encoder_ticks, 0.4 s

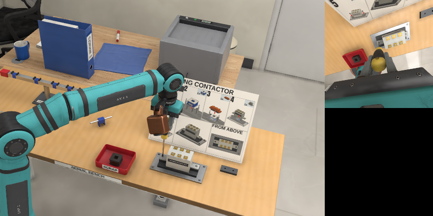R joints 36 1 88 0 91 142, 547 -359 213, 0 0 -100, 2 -100 0, 31. Camera -531 -771 1230, 72 29 -63, 41 -91 6
2463,2057,3051,2050,3081,3669,31

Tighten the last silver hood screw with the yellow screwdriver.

2461,2056,3048,2046,3084,3337,22
